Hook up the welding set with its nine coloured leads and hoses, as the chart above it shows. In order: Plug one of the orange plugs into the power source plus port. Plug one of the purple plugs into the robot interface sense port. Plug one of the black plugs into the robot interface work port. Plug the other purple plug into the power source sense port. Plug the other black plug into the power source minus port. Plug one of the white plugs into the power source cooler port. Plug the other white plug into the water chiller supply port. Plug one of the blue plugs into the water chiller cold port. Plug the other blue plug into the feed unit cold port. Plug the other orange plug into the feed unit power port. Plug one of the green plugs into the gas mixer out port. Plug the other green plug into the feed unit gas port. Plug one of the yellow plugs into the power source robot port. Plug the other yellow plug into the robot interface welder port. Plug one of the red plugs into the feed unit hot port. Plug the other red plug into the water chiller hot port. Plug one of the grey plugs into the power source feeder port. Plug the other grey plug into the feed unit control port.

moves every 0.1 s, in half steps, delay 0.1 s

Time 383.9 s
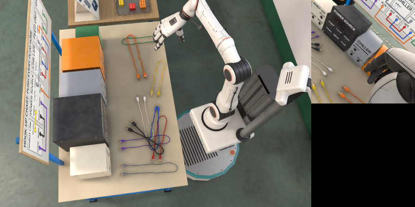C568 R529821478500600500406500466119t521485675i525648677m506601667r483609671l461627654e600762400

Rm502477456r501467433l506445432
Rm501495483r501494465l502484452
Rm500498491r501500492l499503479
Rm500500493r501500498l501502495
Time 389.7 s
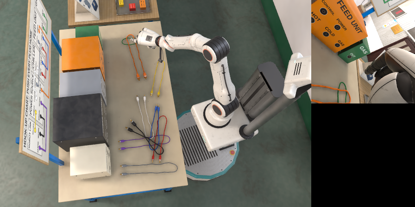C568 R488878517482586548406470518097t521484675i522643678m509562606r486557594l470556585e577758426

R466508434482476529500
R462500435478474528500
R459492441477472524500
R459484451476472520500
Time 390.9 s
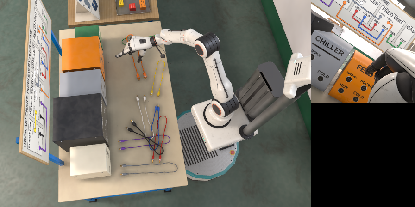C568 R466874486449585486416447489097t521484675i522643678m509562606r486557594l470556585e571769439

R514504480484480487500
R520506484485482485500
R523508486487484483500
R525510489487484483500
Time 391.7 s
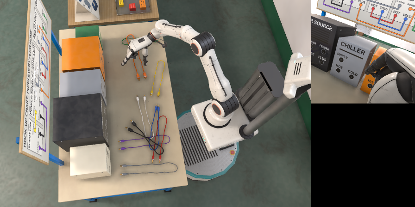C568 R476879479476588459409465478097t521484675i522643678m509562606r486557594l470556585e567777446

R527508499495492483500
R524506501495492483500
R522506502497494485500
R520508502496496487500
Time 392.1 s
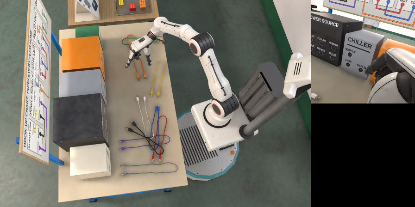C568 R482881479490588454407475474097t521484675i522643678m509562606r486557594l470556585e566779448

R518506502498496487500
R516504501498496489500
R512500500500498492500
R510502500499498494500
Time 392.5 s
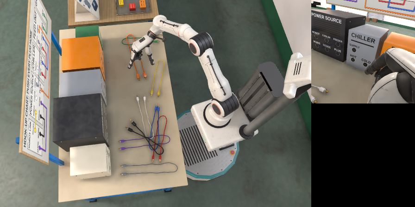C568 R486882479498588452406483472097t521484675i522643678m509562606r486557594l470556585e566781449

R506500499
R502500498500500498500
hold
hold
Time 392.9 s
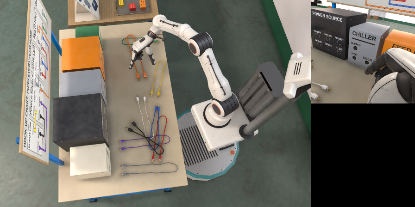C568 R487883479501587451405485472097t521484675i522643678m509562606r486557594l470556585e566782450

hold
R502498500
R500500500t500502501i499500500
R493514496t500507501i500494500
R485530495t500511501i500490500
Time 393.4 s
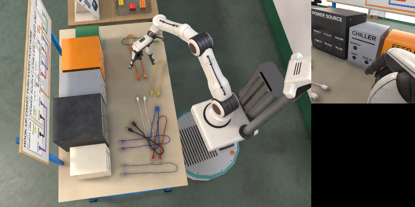C568 R487883480501587452405485472096t521485675i521642678m509562606r486557594l470556585e566782450

R481540494t500514501i500489500
R479540494i500490500
R478538496i500489500
R480538496502500502500t500503498i500490500
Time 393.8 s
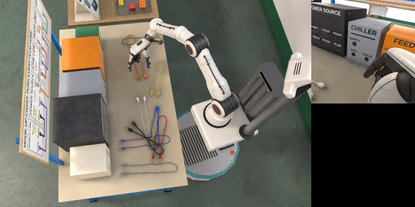C568 R482892479501587451405485471073t522501678i522628678m509562606r486557594l470556585e562787452

R480538496t500508500i500497500
R479540494t500511500i500496500
R479540494t500501500i500499500
R480536496t500509500i500487499m500500497r500501497l500500498
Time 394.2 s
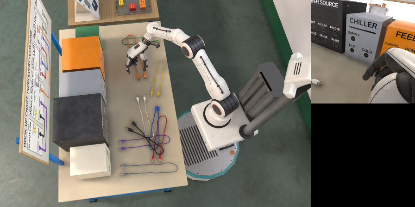C568 R478901478501587451406485471061t522509677i522621678m509562606r486557594l470556585e558794454

R488522498t500502500i500499500m501500500r500501500l500499500
Rt500504500m500500501
Rt500501500r500500501l500500501
R502498498
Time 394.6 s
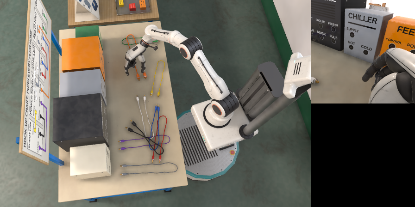C568 R475905478501587452405485471056t522512677i522618678m509562606r486557594l470555585e556798455

hold
Rl501500500
hold
R502496498
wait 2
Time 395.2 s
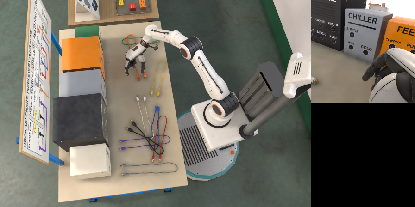C568 R475905478500588452405485471055t522513677i522619678m509562606r486557594l470555585e556798455

hold
R498512487497504504500
R496528479496506509500
R498538481496506507500
R500534492
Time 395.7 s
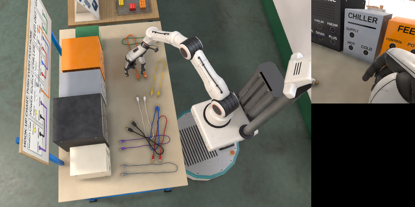C568 R475908476497587451405481473055t522513677i522619678m509562606r486557594l470555585e556798455

R505526497
R510514502
R523504507
R533500507
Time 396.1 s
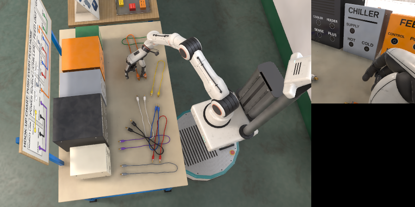C568 R475914475495586450405480475055t522514677i522619678m509562606r486557594l470555585e556801456

R539500508
R535500507t499501500i500498500
R520502504504498493500t499504500i500496500
R500502500505496487500t499505499i499493498
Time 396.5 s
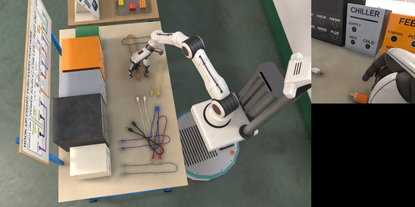C568 R482914477495587450405480475053t522516677i522619678m509562606r486557594l470555585e559799457

R489502496505496483500t500508492i500489487
R490502498505496483500t500511483i501488481
R490502498505496483500i502490482
R490502498505496485500t500502492i502492490
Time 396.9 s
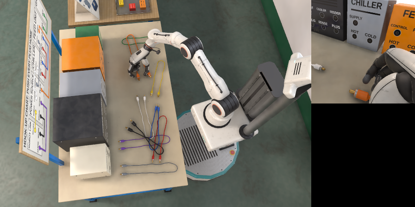C568 R482915477506588453404492473035t522526669i522604666m509562606r486557594l470555585e557800456

R495506497506498491500t502504492i501497496
R498510498t502510494i500497499
R502512498i500496500
R502512498500500500500t499499502i500497499m500500499l500500499
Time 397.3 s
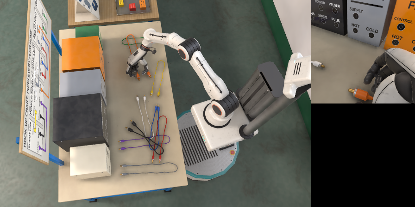C568 R481917477514588455404500471025t524533656i524598656m509562606r486557594l470555585e554801455

Rt500502500i502492497m500500496r500500497l500501497
Rt500498499i500498500m500501500r500499500l501500500
R500498500m500500501r500500501l500500501
Rt500501499
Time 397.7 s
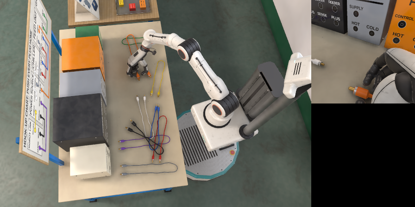C568 R481918477514588455404500471019t523537656i525592654m509562603r486557592l470556583e554802455

Rt501508498i501494498m500500498r500501498l500500498
R500502498t500502500i500499500m500500501r500500499l501500500
R500506498t501501501i500501501m500500501r500500501
R500508498t500498501r500500502
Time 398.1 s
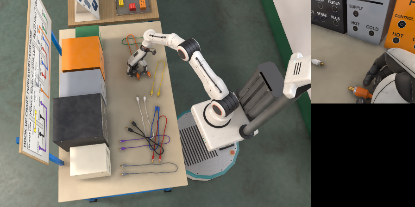C568 R481919477514588455404500471013t524542654i525590655m509562604r486557592l470556583e554803455

R500506498500498500500r500500501
R498508498
R498508498
R500508498
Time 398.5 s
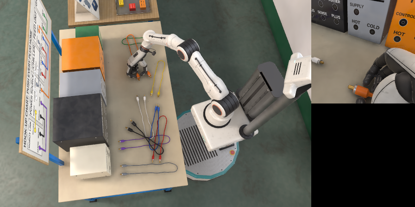C568 R480921477514588455405500470016t524540655i524593657m509562605r486557594l470555585e553805455

R502508498
R502508498
R502498498
hold
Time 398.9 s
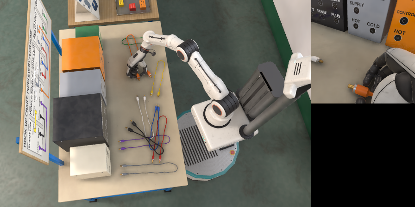C568 R480922477514588455405500470016t524540654i525593656m509562605r486557594l470555585e553806456

R502498498
Ri499500500
hold
hold
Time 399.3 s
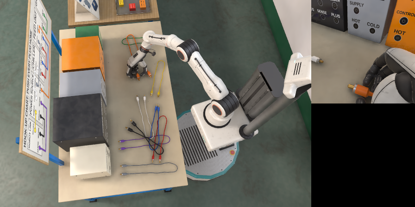C568 R480922477514588455405500470017t524539655i524593657m509562605r486557594l470555585e553805456

R500498500490496498500t500503500i500497500
R500500500481494494500t500505500i500495500
R502502500485496495500i501495500
Rt500503500i501495500
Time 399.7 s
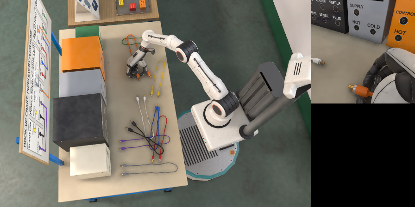C568 R480922477517585450405500468013t524542655i524591657m509562605r486557594l470555585e552811457

R502498498t500502500
Rt500502500i500497500
Rt500503500i500495500
Rt500503500i500495500
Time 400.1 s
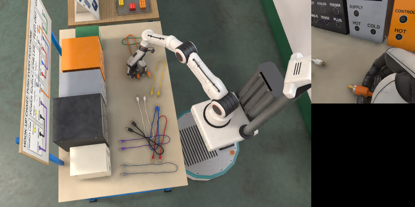C568 R481922477518583448405500467007t524545655i525587657m509561605r486557594l470555585e552813458

R500494498t500501499i500497498
R500490498t501507496i502493495m500500497r500500497l500500497
R502482498t502513493i503487492m500499495r500500496l501500496
R502474498t502515493i503486492r500500496
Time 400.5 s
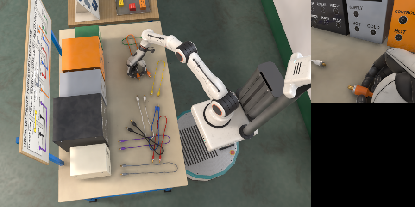C568 R480921477518583448405500467005t524546654i525584656m509561605r486557593l470555584e552813458

R500464500t501515494i502486493m500500495r500500496l501501496
R500458500m500500495r500500496
R502466498t502514495i502486494r500500496l501501497
Rm500500496r500501496l500501497
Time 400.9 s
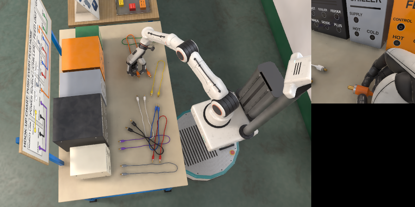C568 R480914477517583448405499468003t524548653i526584655m509561598r486557588l470556579e553808457

Rm500500496r500501496l500501497
hold
Ri503486493m500501496r499501496l500501497
R501486494500504500500
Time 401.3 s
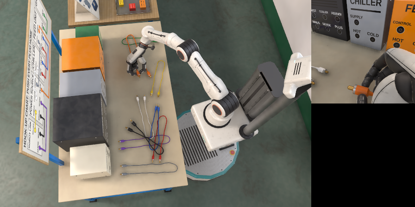C568 R481912477518583448405500467003t524548654i525583656m509561593r487558583l470558575e553807456

R500468490500510500500
R498450479502520500500m500502498r500502499l500501499
R496442467502532500500
R495438452502540500500
